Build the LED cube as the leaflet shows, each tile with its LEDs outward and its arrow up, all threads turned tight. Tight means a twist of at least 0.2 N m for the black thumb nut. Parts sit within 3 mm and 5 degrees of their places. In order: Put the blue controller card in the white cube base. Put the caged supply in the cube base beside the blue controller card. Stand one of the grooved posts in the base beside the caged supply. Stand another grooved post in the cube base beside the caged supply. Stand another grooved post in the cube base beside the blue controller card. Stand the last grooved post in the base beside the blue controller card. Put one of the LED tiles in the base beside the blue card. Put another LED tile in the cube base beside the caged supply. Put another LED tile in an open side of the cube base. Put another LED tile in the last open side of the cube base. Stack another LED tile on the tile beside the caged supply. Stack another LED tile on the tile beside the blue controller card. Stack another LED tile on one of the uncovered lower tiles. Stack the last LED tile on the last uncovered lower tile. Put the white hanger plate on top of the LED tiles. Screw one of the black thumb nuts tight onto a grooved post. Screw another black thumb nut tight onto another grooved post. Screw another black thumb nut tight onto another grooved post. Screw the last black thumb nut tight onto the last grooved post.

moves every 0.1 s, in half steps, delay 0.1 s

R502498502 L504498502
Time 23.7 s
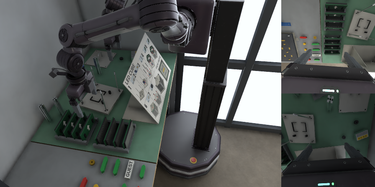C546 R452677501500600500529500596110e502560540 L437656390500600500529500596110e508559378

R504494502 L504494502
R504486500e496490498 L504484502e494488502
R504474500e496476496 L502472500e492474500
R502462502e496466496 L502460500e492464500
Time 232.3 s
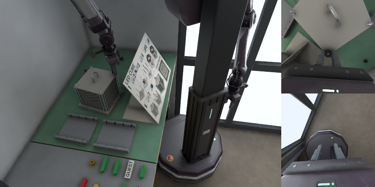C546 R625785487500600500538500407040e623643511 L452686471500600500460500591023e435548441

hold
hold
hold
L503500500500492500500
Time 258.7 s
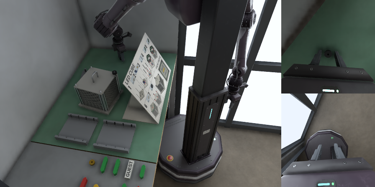C546 R625785487500600500538500407040e623643511 L450724551500600501547501412044e451623482

L503498500500500500466
hold
hold
hold
hold
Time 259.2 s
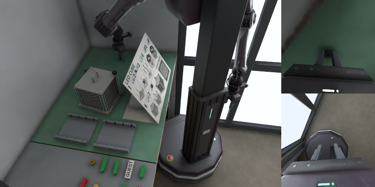C546 R625785487500600500538500407040e623643511 L450724551500600500547500412024e451623483

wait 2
L501484498
L500470494500496500500
L493460481500484500500
L486452467500468500500
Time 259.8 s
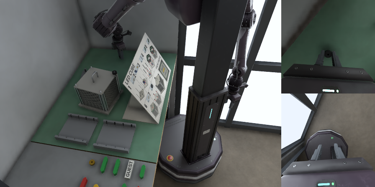C546 R625785487500600500538500407040e623643511 L450721551500600500548500412024e450622482

L477450449500446500500
L469452434498428499500
L464450425498416499500
L462446421500412500500
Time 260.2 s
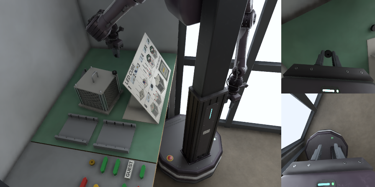C546 R625785487500600500538500407040e623643511 L444709539500600500583500444024e445619470

L462446418500410500500e468448426
L463446419500408500500e462426434
L462444421498408499500e465414436
L463446419500410497500
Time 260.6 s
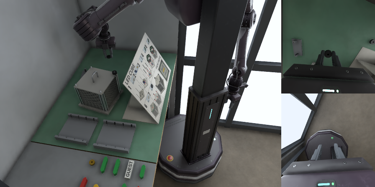C546 R625785487500600500538500407040e624643511 L435697521499600500599501510024e439608453

L465448423501414498500
L467450428500418500500
L470456436500426500500
L476462445500436500500e484338525
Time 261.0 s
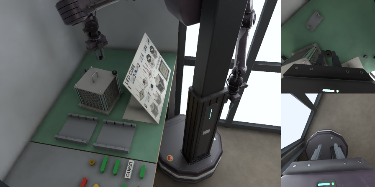C546 R624785487500600500538500407040e623643510 L427686505499600500573500568024e433583441

Re502500501 L477462449501438498500e500366528
L472464443500434500500e512394513
L472470434500430500500
L476484445500442500500
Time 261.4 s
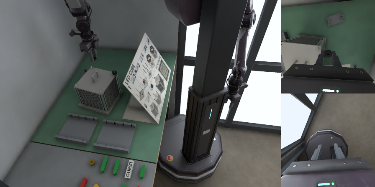C546 R625785487500600500538500407040e623643510 L421678493500600499532501595024e432553446

L482498459500458500500
L491512477500476500500
L496522492500490500500
L503518497
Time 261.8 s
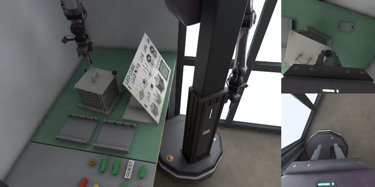C546 R625785487500600500538500407040e623643510 L417679485500600500504500600024e434548445

hold
hold
hold
hold
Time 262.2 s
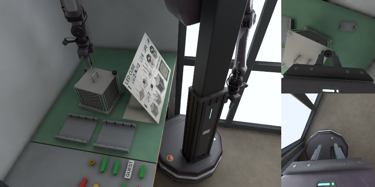C546 R625785487500600500538500407040e623643510 L417681485500600500504500600024e433550445

hold
L503500500
L504502501
L504504501
L503506500
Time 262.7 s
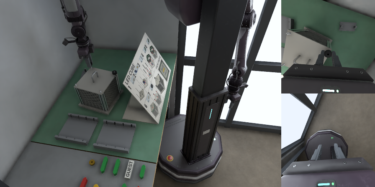C546 R625785487500600500538500407040e623643510 L417681485500600500504500600024e433550445

L503508500
L503508500
L501506498
L501506498
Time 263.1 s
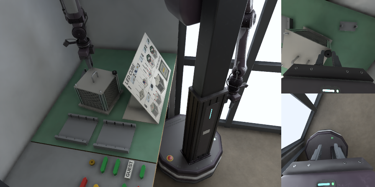C546 R625785487500600500538500407040e623643510 L418683485501600500504500600024e433553444

L503508500
L503508500
L503506500
L503498500
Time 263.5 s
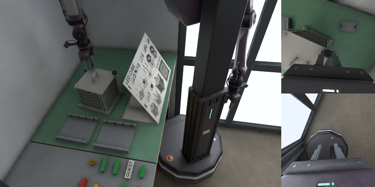C546 R625785487500600500538500407040e623643510 L418685485501600500504500600024e432555444

hold
hold
hold
hold
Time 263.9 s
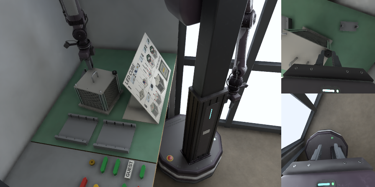C546 R625785487500600500538500407040e623643510 L418685485500600500504500600024e432555444

hold
L503498500502546501500
L503498500502594501500
L503498500500608500500
L503498500500608500500
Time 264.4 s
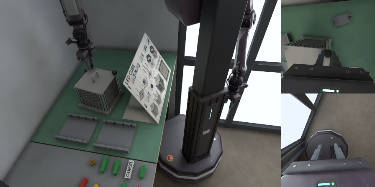C546 R625785487500600500538500407040e623643510 L418685485500600500548500588024e432554445

L503498500500608500500e497486519
L503498500500608500500
L503498500500608500500
L503498500500608500500
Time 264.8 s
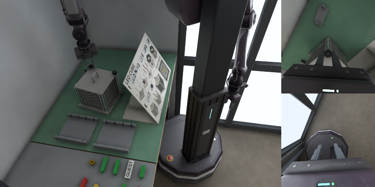C546 R625785487500600500538500407040e623643510 L418685485500600500597500524024e432551449

L503498500500610500500e500482528
L503498500500610500500
L501498498500608500500
L501498498500608500500e499482538
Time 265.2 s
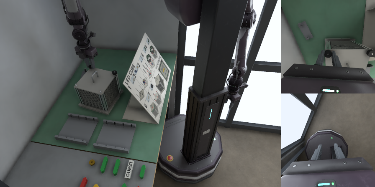C546 R625785487500600500538500407040e624643511 L418685485500600500583500444024e431548454

L501498498500608500500
L501498498500608500500e503482547
L501498498500608500500
L501498498500608500500e504486551
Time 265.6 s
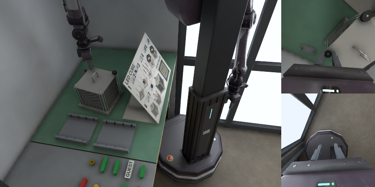C546 R625785487500600500538500407040e623643510 L418685485500600500514500401023e432544463

L501498498500608500500
L501498498500610500500e508492556
L501498498500610500500
L501498498500608500500e505498528
